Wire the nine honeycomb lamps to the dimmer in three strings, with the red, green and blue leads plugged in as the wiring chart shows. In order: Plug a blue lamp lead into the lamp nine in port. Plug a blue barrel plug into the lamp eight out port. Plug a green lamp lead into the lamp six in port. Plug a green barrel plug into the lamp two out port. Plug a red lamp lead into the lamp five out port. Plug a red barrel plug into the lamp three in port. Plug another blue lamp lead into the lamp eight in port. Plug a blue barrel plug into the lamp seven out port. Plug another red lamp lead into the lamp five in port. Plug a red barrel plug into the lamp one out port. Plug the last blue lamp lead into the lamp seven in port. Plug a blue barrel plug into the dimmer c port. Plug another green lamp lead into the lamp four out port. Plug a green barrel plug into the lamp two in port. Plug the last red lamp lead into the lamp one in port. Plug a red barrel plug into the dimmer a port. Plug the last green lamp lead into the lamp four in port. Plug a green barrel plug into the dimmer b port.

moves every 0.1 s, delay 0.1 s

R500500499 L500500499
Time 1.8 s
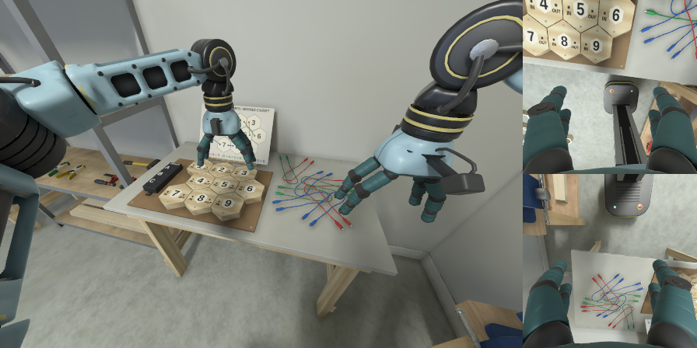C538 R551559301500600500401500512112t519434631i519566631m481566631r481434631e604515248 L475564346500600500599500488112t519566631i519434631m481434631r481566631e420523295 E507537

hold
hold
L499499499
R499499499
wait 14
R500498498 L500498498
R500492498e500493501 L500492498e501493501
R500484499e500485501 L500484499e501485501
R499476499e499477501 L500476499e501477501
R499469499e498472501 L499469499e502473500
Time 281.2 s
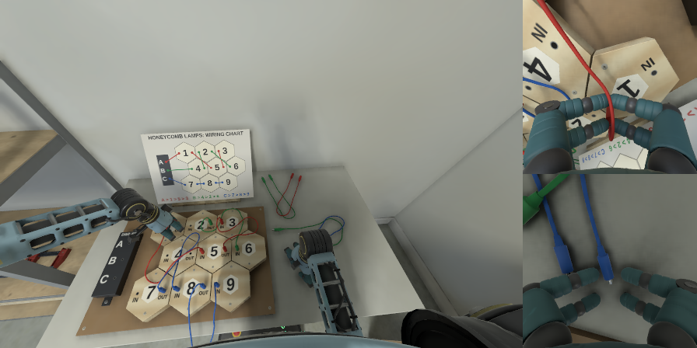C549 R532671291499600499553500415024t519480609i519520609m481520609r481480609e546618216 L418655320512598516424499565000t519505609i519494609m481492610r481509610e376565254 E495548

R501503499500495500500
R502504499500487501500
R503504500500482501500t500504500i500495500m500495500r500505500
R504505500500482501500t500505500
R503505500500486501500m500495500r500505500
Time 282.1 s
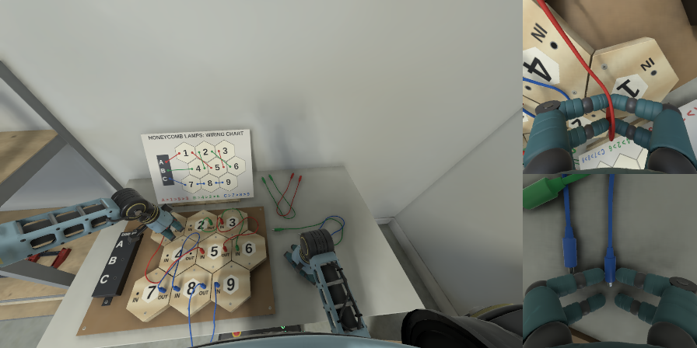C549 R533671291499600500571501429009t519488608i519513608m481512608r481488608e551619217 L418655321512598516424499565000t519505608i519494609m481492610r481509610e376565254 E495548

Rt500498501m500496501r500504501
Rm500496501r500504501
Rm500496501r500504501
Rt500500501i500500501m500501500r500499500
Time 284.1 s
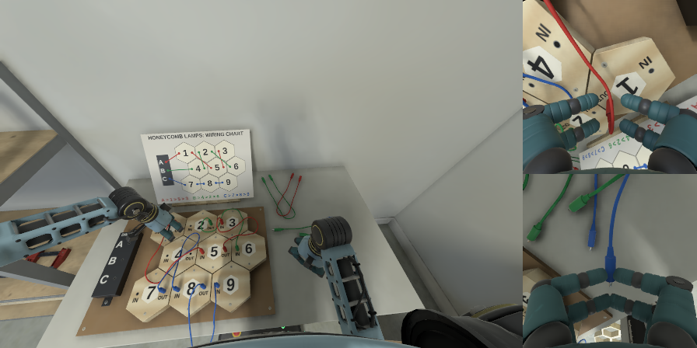C549 R534650292490600502581509442005t519490608i519511608m481505607r481495607e553620219 L418652320513598516424499564024t519520609i519480609m481480609r481520609e376564253 E495548

R515443515509467515500e582494547 L513446499500509500500
R518441523510467515500e569488551 L526436499499518500500t500506500i500495500m500495500r500505500
R521439525513467515500e561481547 L542435499499523500500t500509503i500492503m500492503r500508503
R524437522515468515500e558475538 L556440499499524500500t500507503
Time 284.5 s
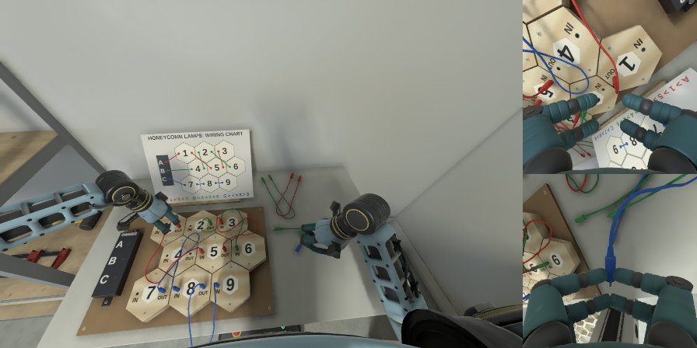C549 R539629299470595506594531483005t519490608i519511608m481505607r481495607e582618236 L424632320515598514434499575032t519525610i519476610m481476610r481524610e374559252 E495548

R526435514517468515500e557469525 L566448498499523500500
R527433508518468515500e554465515 L573455498499522500500
R526432503520468515500e548463507 L577461498499522500500r500501501
R525432503522469515500e542462504 L580466498500522499500
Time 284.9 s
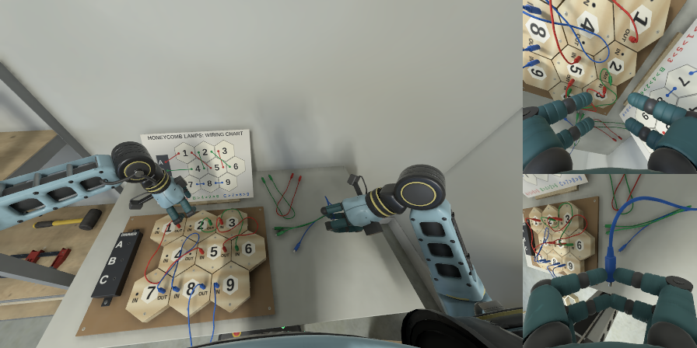C549 R547607303452587510586545524005t519490608i519511608m481505607r481495607e600607243 L447615320517598509456500590040t519528612i519472612m481472612r481528612e380556265 E495548

R524433507524471515500e537462503 L581471499500523498500
R525433512525472514500e533463505 L579475500500524498500
R525434515527473514500e526466508 L566483500500522497500
R526434517529474514500e519471512 L550489500501518497500
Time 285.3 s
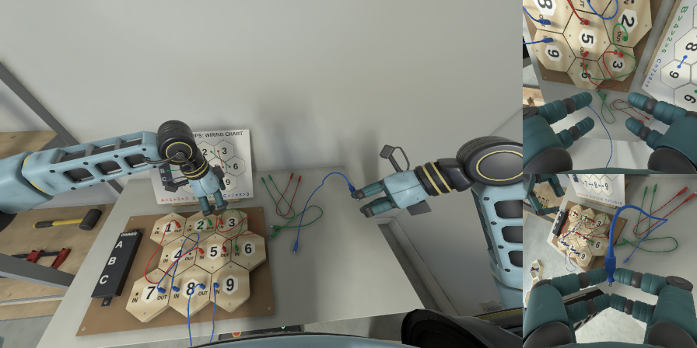C549 R555585306435575514564544562005t519490608i519511608m481505607r481495607e611594244 L473607320520598503481500598040t519528612i519472612m481472612r481528612e395553282 E495548

R525434517532475514500e512478516 L529495499501512498500
R524433516535475514500e506484522
R522433514538476514500
R520432513542477514500
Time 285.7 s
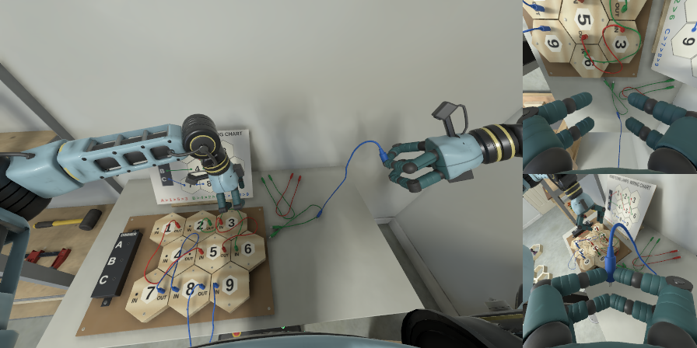C549 R563563312420557518536523590005t519490608i519511608m481505607r481495607e614588251 L481606320521598502492500600040t519528612i519472612m481472612r481528612e400552286 E495548

R517433511547478515500
R513436508549480515500
R503450505537486511500
R492467504
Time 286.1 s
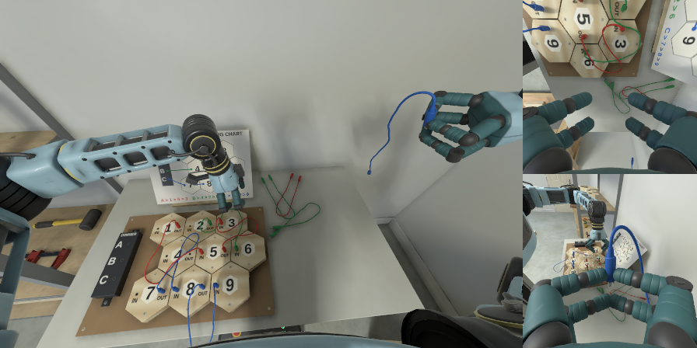C549 R567544315409536521515482597005t519490608i519511608m481505607r481495607e613586258 L481606320522598502492500600040t519528612i519472612m481472612r481528612e399553285 E495548

R480479504509497503500
R471485505
R462487506501500501500e499492512 L499499499
R455487508e497491516
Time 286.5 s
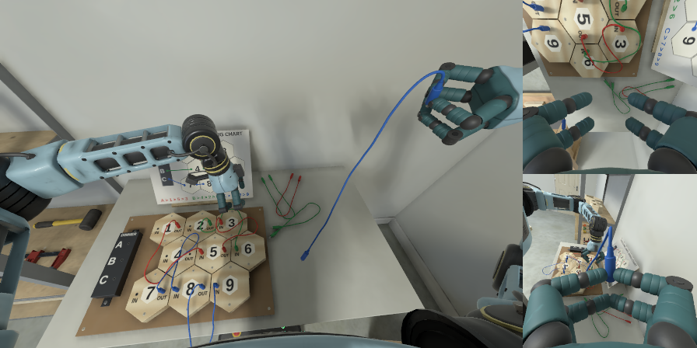C549 R559536318407530521512471595005t519490608i519511608m481505607r481495607e613583264 L481606320522598502492500600040t519528612i519472612m481472612r481528612e399553286 E495548

R450487509
R448487510
R448488509
R448488509
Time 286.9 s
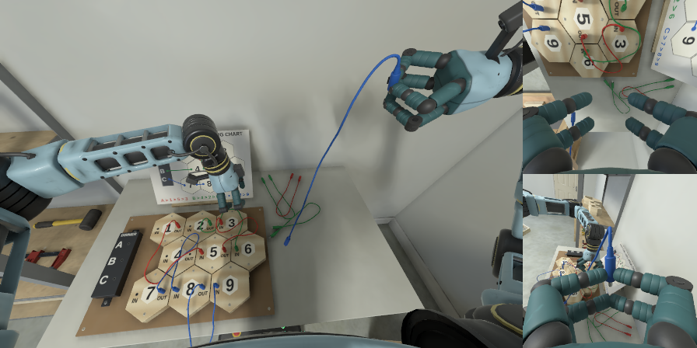C549 R542533321407531521512471595005t519490608i519511608m481505607r481495607e612578270 L481606320522598502492500600040t519528612i519472612m481472612r481528612e400553285 E495548

R448487509
R449487509
R454487508
R460487507
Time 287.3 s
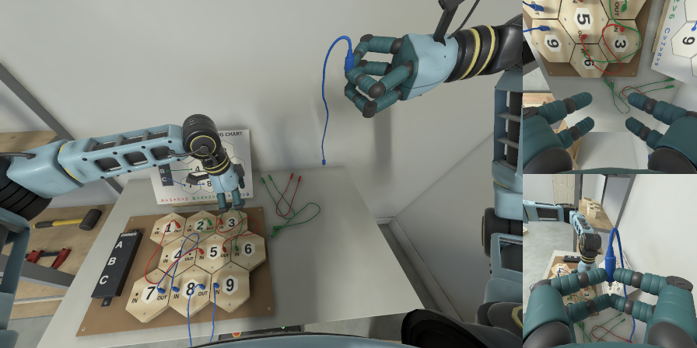C549 R526529325407530521512471595005t519490608i519511608m481505607r481495607e608573279 L481606320522598502492500600040t519528612i519472612m481472612r481528612e400553285 E495548

R468487505
R476488503
R486491501
R493495500
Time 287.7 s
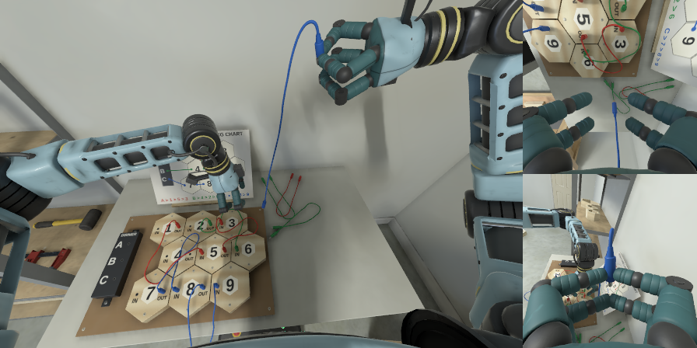C549 R517525327407530521512471595005t519490608i519511608m481505607r481495607e603570286 L481606320522598502492500600040t519528612i519472612m481472612r481528612e400552285 E495548

hold
hold
hold
hold
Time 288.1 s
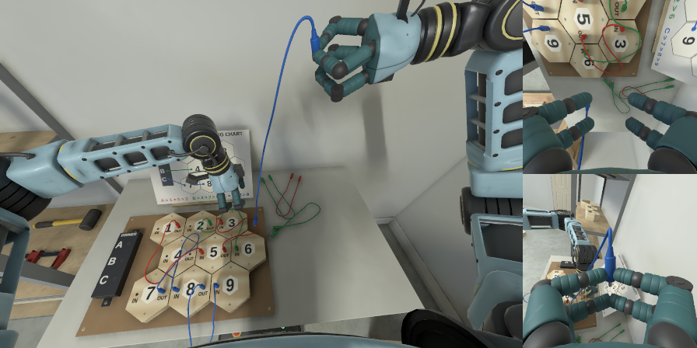C549 R516525327407530521512471595005t519490608i519511608m481505607r481495607e602569286 L481606320522598502492500600040t519528612i519472612m481472612r481528612e400553285 E495548

L499500499
L498500499
hold
L498500498
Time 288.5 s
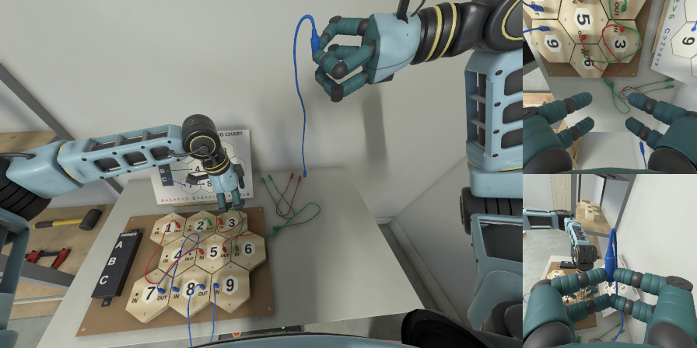C549 R516525327407530521512471595005t519490608i519511608m481505607r481495607e602570286 L481606320522598502492500600040t519528612i519472612m481472612r481528612e400553285 E495548

hold
hold
hold
hold
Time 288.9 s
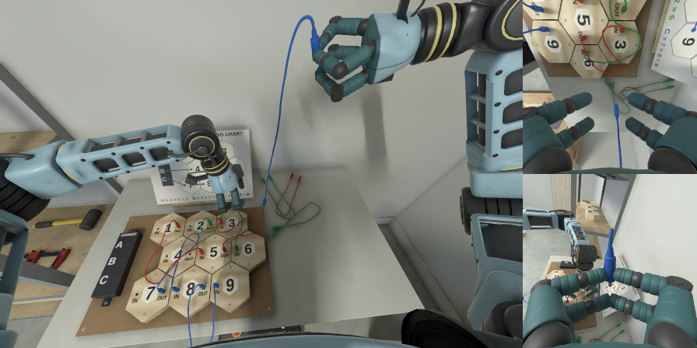C549 R516525327407530521512471595005t519490608i519511608m481505607r481495607e603570286 L480606320522598502492500600040t519528612i519472612m481472612r481528612e399553285 E495548

hold
hold
Rt500507495i500488490
hold
